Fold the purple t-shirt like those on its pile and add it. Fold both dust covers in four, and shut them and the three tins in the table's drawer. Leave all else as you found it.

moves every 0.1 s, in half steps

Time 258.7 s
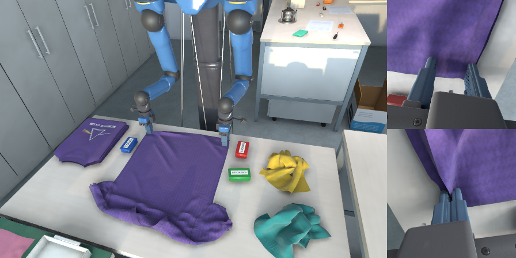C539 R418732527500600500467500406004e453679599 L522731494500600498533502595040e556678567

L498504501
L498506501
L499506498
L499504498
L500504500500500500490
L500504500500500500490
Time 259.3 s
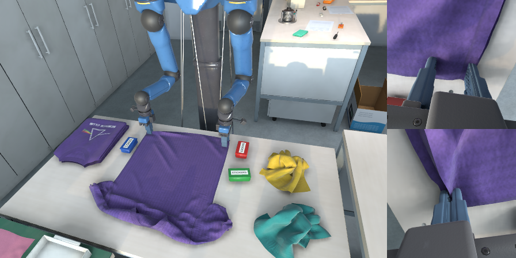C539 R418732527500600500467500406004e453679599 L522732494500600499533501595040e556678567

L500504500
hold
L500506500
L499506498498500501504
L499506498500500500497
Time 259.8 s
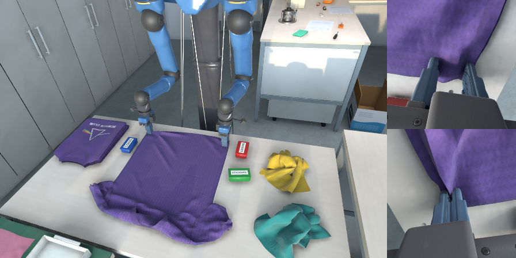C539 R418732527500600500467500406004e453679599 L522732494499600498533502595034e556678568

L499506498500500500500
L499506496500500500490
L499506496500500500490
L499506496498500501490
L499506496498500501490
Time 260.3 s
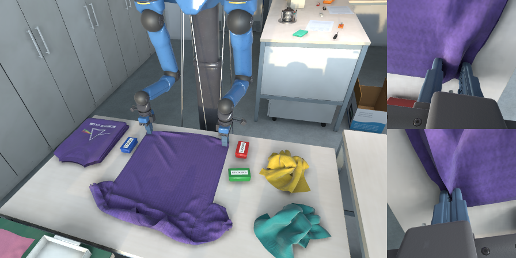C539 R418732527500600500467500406004e453679599 L522732494499600498533502595025e556678567

L498506494500500500490
L498506494500500500490
L499506496500500500492
L499506496500500500493
L499506496
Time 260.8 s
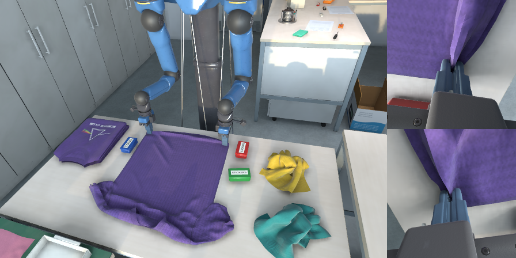C539 R418732527500600500467500406004e453679599 L522732493499600499533502594005e555679566

L498506494
L500506494
L500506494
hold
hold
L499506498
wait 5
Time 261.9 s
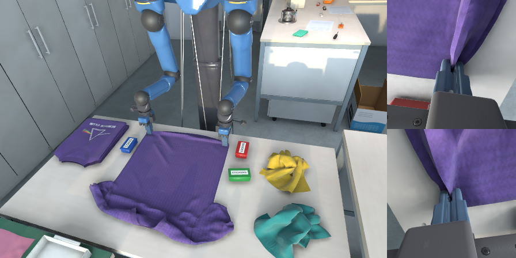C539 R418732527500600500467500406004e453679599 L522732492499600499533502594005e555679565

R497492492496500501500 L497492492496500499500
R495478487492500503500 L495478487492500501500
R494468483491500503500 L494468483491500503500
R494462483491500503500 L494464483491500503500
R492460482489500504500 L493462481491500503500
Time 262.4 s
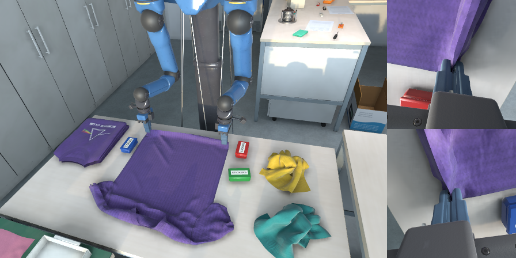C539 R417725524498600493467493406004e453680599 L520725488498600492533508594004e555679565

R491458480489500504500 L493458479489500504500
R492456475489500504500 L492456475489500504500
R491456474487500505500 L490456472489500504500
R490456470487500505500 L489456468487500505500
R488456466487500505500 L488456466487500505500
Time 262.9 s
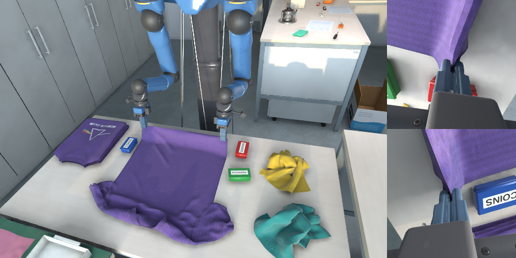C539 R414713517494598482468481407004e451680596 L518713481494598481532520593004e553680562

R487456462487500505500 L487456462489500504500
R486456458489500504500 L485456457489498504500
R484454453487500505500 L484456453487500505500
R482454449487500505500 L483454451487500505500
R482454447487500505500 L482454449487500505500
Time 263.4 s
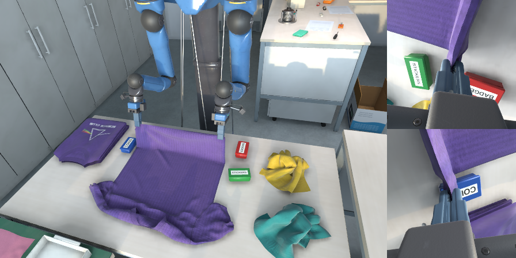C539 R411702506490595471469469410004e447683586 L514702470490595470531531590004e548682551

R481454445485500505500 L481452445485500505500
R480452443485500505500 L480450443485500505500
R480448443485500505500 L480450443485500505500
R481446445485500505500 L481448445485500505500
R482444447485500505500 L482444447485500505500
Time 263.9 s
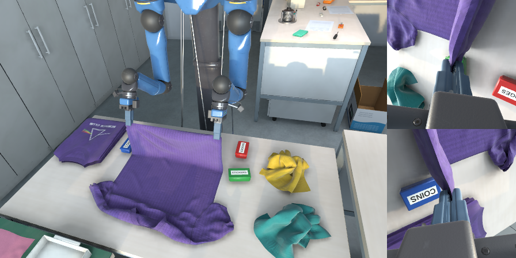C539 R405686489485589457471454416004e440683572 L508687453485589456529546584004e542683537

R482442449485500505500 L482442447483500506500
R482440449483500506500 L482440449483500506500
R482438449483500506500 L482438449483500506500
R482438449483500506500 L482438449483500506500
R482438449483500506500 L484438448483500506500
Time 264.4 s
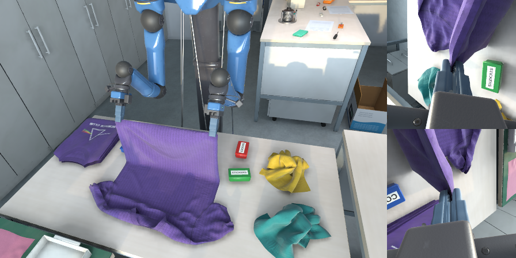C539 R400671476481581445473442423004e433681557 L504672440481581444526559577004e536681522

R482436449483500506500 L484436448483500506500
R482434449483500506500 L482434449483500506500
R482434449483500506500 L482434449483500506500
R482436449483500506500 L482436449483500506500
R482436449483500506500 L482436449483500506500
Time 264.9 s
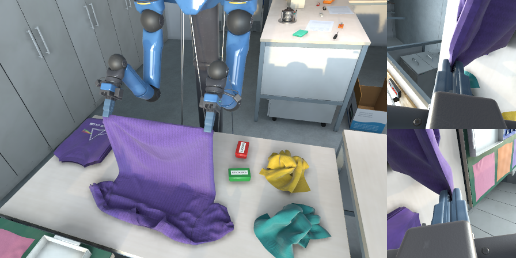C539 R395652460476569432477428435004e427676542 L498652424477569431522573565004e530676508

R482438449483500506500 L482438449483500506500
R483438451483500506500 L482438449485500505500
R483440451485500505500 L483440451485500505500
R482440449487500505500 L483440451485500505500
R483442451485500505500 L483442451485500505500
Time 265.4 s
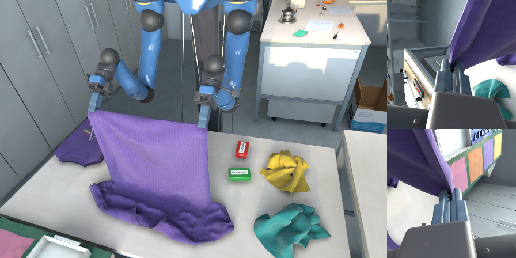C539 R390635445473558423481418446004e422669530 L493635410473557422519582554004e525669495

R484442453485500505500 L483444451487498505500
R484444453487500505500 L484444453487498505500
R484444453487500505500 L482444455485500505500
R484446455487500505500 L484446455487500505500
R485448457487500505500 L485448457487500505500
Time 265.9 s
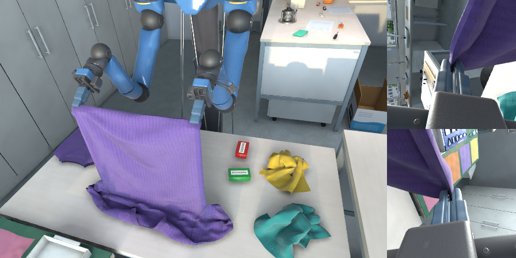C539 R385620432471546416485411456004e418661519 L489620396472546416515589543004e521661484

R486450458487500505500 L486450458489500504500
R486450460489500504500 L486450460489500504500
R487452462491500503500 L487450462489500504500
R488454464491500503500 L488454464491500503500
R488456466491500503500 L488456466491500503500
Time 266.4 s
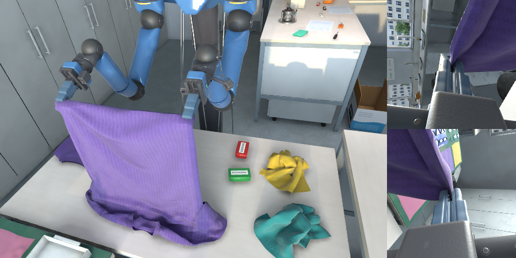C539 R382608421470538412488407464004e415652512 L485608386470537412512593535004e518653476

R489456468491500503500 L489458468491500503500
R490460470492500503500 L491460469492500503500
R491462474492500503500 L492462471492500503500
R492464475492500503500 L491466474492500503500
R492468475492500503500 L492468477494500502500
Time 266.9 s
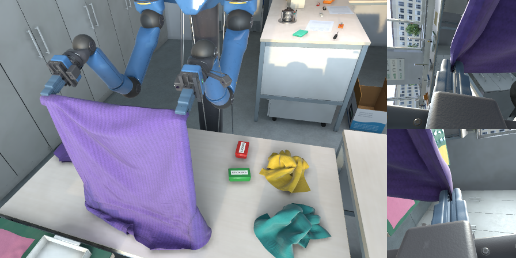C539 R378596412469530410491404472004e413645506 L481596376469529409509596528004e516645471

R492472477494500502500 L493470479494500502500
R494474483494500502500 L493474481494500502500
R497484491 L497486491496500501500
hold
L501498502
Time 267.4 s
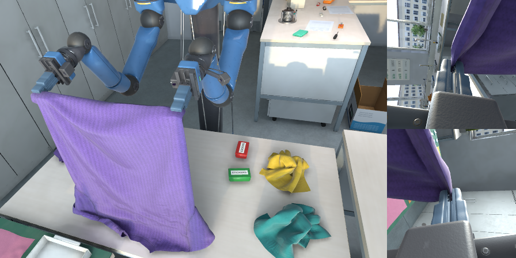C539 R377591407469526409492403475004e412641503 L480591372469526408508597525004e515641468

hold
hold
hold
L501498502
R499498503
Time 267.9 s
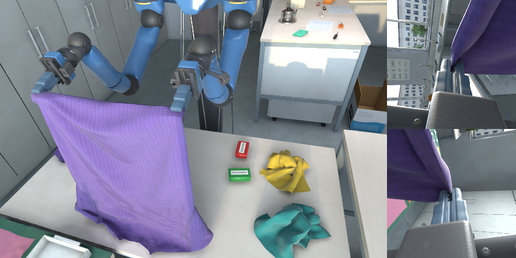C539 R377591407469526409492403475004e412641504 L480591372469526408508597524004e515641468

hold
hold
hold
hold
R501494502 L501494502
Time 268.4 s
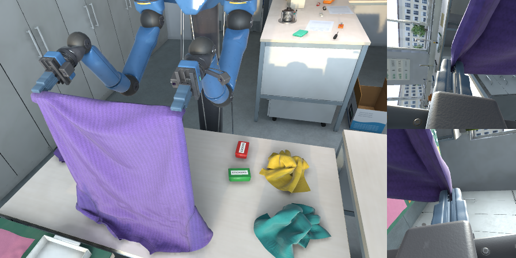C539 R377591408469526409492403475004e412641504 L480591372469526408508597524004e515641468

R501484502e500486500 L501484502e500486500
R501472502e500472500 L501470502e500472500
R501460502e500460500 L501458502e500460500
R501450504e499454496 L503450503e499454498
R501448504e499452496 L503450501e499454496
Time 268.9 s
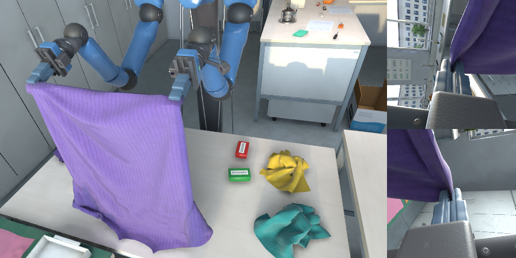C539 R377582408469526409492403475004e412632503 L480582372469526408508597524004e515633468

R501454502e499456498 L501456502e499458498
R500458500e500458500 L500458500e500460500
R500460500e500460500 L500460500e500460500
R500460500e500460500 L501460502e500462500
R501460502e500462500 L501462502e500462500
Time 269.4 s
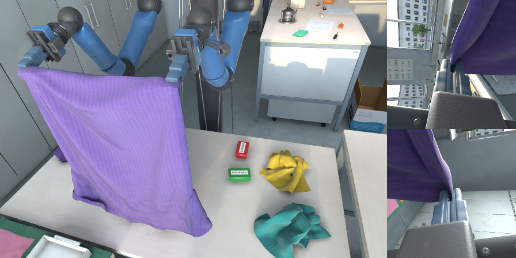C539 R377570407469526409492403475004e412621503 L480570372469526408508597524004e515621468

R501458502e500460500 L501460502e500462500
R501460502e500460500 L501460502e500460500
R501460502e500460500 L501458502e500460500
R501462502e500462500 L501462502e500462500
R501468502e501466504 L501468502e501468504
